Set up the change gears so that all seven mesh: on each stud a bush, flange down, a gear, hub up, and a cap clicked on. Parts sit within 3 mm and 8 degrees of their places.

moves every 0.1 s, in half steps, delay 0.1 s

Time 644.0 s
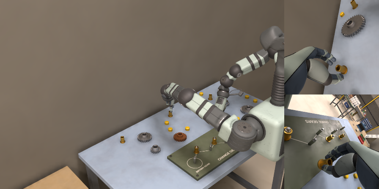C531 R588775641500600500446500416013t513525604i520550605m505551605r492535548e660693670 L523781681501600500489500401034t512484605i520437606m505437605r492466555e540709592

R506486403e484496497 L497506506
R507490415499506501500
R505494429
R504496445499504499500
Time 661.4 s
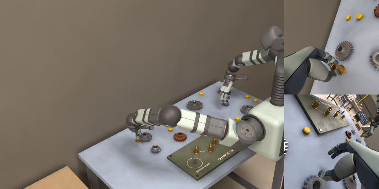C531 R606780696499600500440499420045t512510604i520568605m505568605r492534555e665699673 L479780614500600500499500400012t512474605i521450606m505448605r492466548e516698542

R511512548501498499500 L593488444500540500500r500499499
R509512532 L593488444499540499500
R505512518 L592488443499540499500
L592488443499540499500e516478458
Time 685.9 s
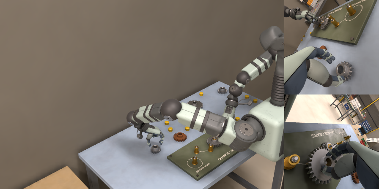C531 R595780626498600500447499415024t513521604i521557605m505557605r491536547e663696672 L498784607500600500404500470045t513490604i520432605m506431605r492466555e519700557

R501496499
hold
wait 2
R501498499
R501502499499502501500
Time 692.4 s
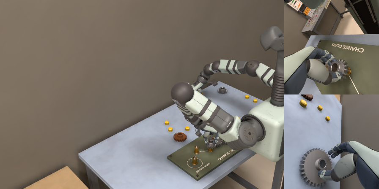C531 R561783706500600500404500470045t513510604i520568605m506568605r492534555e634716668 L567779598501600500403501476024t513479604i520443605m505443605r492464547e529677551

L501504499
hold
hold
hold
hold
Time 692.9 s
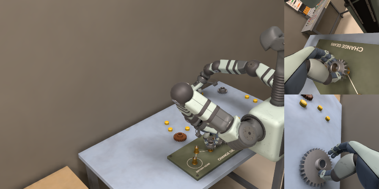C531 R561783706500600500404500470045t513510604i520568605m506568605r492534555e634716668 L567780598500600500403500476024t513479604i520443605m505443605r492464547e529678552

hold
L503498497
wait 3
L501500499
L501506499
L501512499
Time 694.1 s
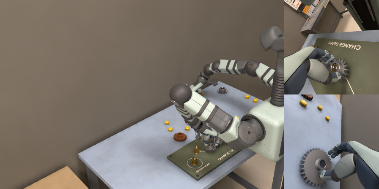C531 R561783706500600500404500470045t513510604i520568605m506568605r492534555e634716668 L567785598500600500403500476024t513480604i520443605m506443605r492464547e528680554

hold
hold
R503512497t500502500i500498500m500499500 Lt501485496i498508498m500507498
R503526497t500505500i500495500m500495500 Lt500495499i499503499m500502499
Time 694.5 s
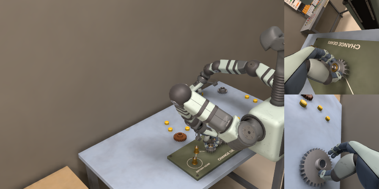C531 R561783706500600500404500470045t513511604i520568605m506568605r492534555e634716668 L567785598500600500403500476024t514480604i520443605m506443605r492464547e527681555

R504528496 L501496499t500501500i500499500m500499500
R503520497t499505500i500495500m500495500 L501494499
R503512497t499504500i500495500m500495500 L503486497t500501500i500499500m500499500
R504506496t500504500i500495500m500495500 L501476499
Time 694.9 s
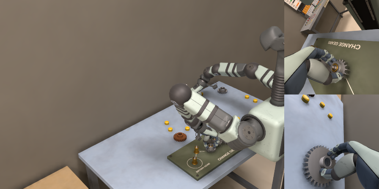C531 R561789706500600500404500470035t513516604i520563605m506563605r492534555e634720668 L567785598500600500403500476028t514482604i520441605m506441605r492464547e527681555

Rt500504500i500495500m500495500 L496462502500494500500t500502500i500497500m500497500
R503498497500498500500t500504500i500495500m500495500 L489454506500486500500t500505500i500495500m500494500r500501502
R503498497500496500500t500504500i500499500m500501500 L471454520500478500500r500502505
Rt500505499i499497499m500497499 L451458534500470500500t499503500i500497500r500502506
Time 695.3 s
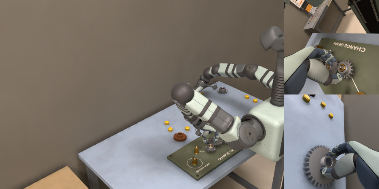C531 R561789706500600500405500469028t513519605i520558606m506559605r492534555e633721668 L566777599501600500405501470034t514485604i520437605m506437605r492465548e529677549

R503500497500498500500t501517496i498491498m499492497r500500498 L435466546500464500500r500501505
R503498497500498500500t502525491i498486496m499486495 L429470552499462501500i500499500r500500504
R503498497500496500500t502520494i499489497m499489496r500500498 L427476555499460501500
Rt502521493i499488496m500489496r500500498 L425480557501460501500
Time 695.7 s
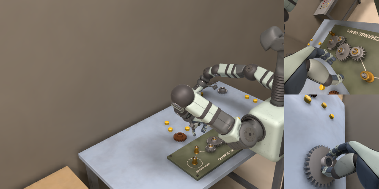C531 R561789706500600500405500468024t513521604i520557605m505558605r492534553e632721667 L551770609500600499416500446039t513487604i520435605m506435605r492466554e528676544

R503490497r500500498 L425482554501460501500e486520504
R503480494t501522493r500500498 L425480554500460500500
R502468483t501523492i498487496m500488496r500500498 L425480554500460500500
R498456466t502526490i498486496m500487495r500500498 L429482552501462501500
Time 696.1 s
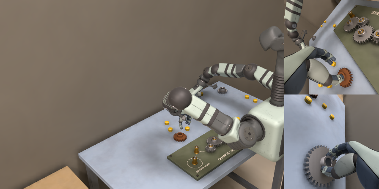C531 R561788706501600500406500467024t513521604i521557605m505558605r492534551e632721667 L535766621501600499435500424039t513487604i520435605m506435605r492466555e526679544

R497452444t503529488i497484495m500486494r500500498 L437482546501466501500
R496460424501502501500t503530488r500500498 L443484540501468501500
R493470405r500501498 L451486534501474501500
R491476396500502500500m499485494e527474506 L462490528501480501500
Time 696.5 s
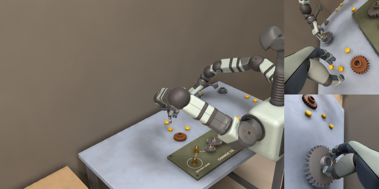C531 R560781694500600501405500468024t513521604i520557605m505558605r492534549e640710670 L521763631500600500455500410039t513487604i520435605m506435605r492466555e526681548

R488478387 L473492519500486500500
R488480387499502501500 L482494511500490500500
R489484386497502500500t503529488r500501499 L493496505501494501500
R489482386
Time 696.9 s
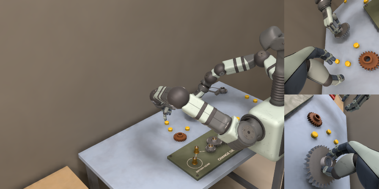C531 R558778671500600500405500469024t512521604i520557605m504557605r492535548e645705671 L515762635500600500464500407039t513487604i520435605m506435605r492466555e525682551

R488482385
R488484385500502500500
R489484386e468492485
R491484387
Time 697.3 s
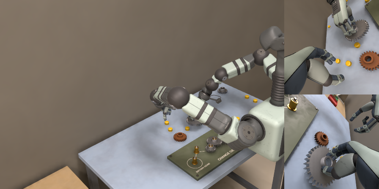C531 R555776647500600500405500470024t512521604i520557605m504557605r492536547e642701669 L515762635500600500465500406039t513487604i520435605m506435605r492466555e525682551

R491484387499502501500
R490484389
R490484389
R490484392500502500500
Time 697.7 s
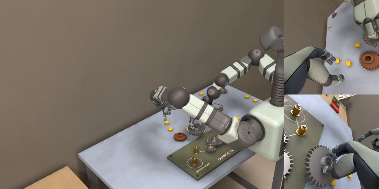C531 R553774624500600500404500471023t512521604i520557605m504557605r492536547e634698664 L515762635500600500465500406039t513487604i520435605m506435605r492466555e525682551

R492486398
R495490412e450496460
R496490429
R498494445
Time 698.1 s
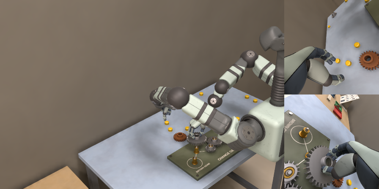C531 R551773604500600500404500472023t512521604i520557605m504557605r492536547e623695654 L515762634500600500465500406039t513487604i520435605m506435605r492466555e525682551

R499498462
R500500473500502500500
hold
hold
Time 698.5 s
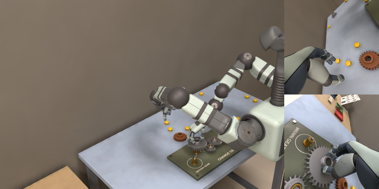C531 R550774596500600500404500473023t512521604i520557605m504557605r492536547e617695649 L515762635500600500465500406039t513487604i520435605m506435605r492466555e525682551

hold
Rt502529489m501485494
hold
L504498498
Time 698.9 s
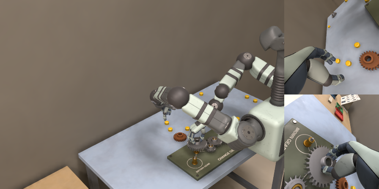C531 R550774596500600500404500473024t512521604i520557605m505558605r492536547e617695649 L515762635500600500465500406039t513487604i520435605m506435605r492466555e525682551

hold
L506496500
hold
hold
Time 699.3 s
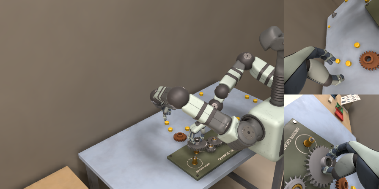C531 R550774596500600500404500473024t511521604i520557605m505558605r492536547e617695649 L515762635500600500465500406039t513487604i520435605m506435605r492466555e525682551

hold
R501498499503490503500
R501504499503480505500
R500508500502484504500
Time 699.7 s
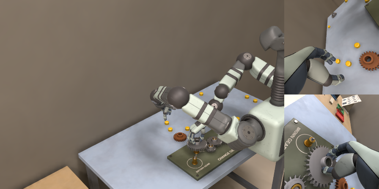C531 R550774596499600501405500468024t511521604i520556605m505558605r492536547e617695649 L515762635500600500465500406039t513487604i520435605m506435605r492466555e525682551

R503510500t505529488
R503510500
R504510498
R504508498
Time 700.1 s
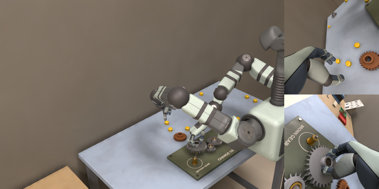C531 R550778596498600501407499464024t511521604i520557605m505558605r492536547e617698650 L515762635500600500465500406039t513487604i520435605m506435605r492466555e525682551

R504504498
R503500500
hold
hold
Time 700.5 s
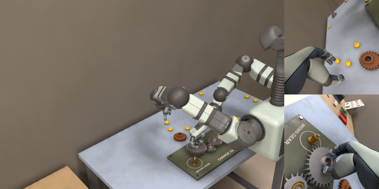C531 R550780596498600501407499464024t511521604i520557605m505558605r492536547e616699650 L515762635500600500465500406039t513487604i520435605m506435605r492466555e525682551

hold
R504496498501498501500
R504500498501496501500
R504508498
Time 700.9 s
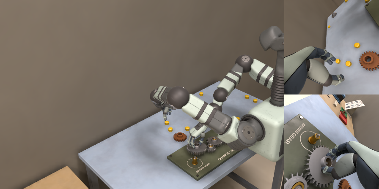C531 R550780596498600502407499463024t511521604i520557605m505558605r492536547e616699650 L515762635500600500465500406039t513487604i520435605m506435605r492466555e525682551

R503514500
R503514500
R503510500
R504502498t505529488i497484494
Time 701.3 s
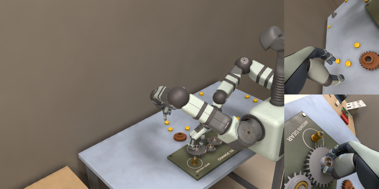C531 R550784596498600502408499462024t511521604i520557605m505558605r492536547e615702650 L515762635500600500465500406039t513487604i520435605m506435605r492466555e525682551

L504498498
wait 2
Rt505528489i498484495m500486494
R503498500t502514496i499492498m500493497
Rt499500500i500501500m500499500
R503496500t500499500m500501500
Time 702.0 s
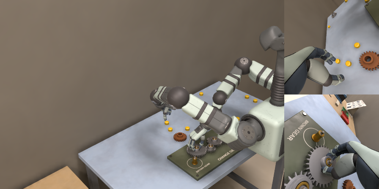C531 R550784596498600502408498462024t512521604i520557605m505558605r492536547e615702650 L515762635500600500465500406039t513487604i520435605m506435605r492466555e525682551

R503494500m500501500
R503486500i500501500m500501500
R504478501t500500499i500501500m500501500
R509472514500502500500t500495500i500505500m500505500r500500501e516490512
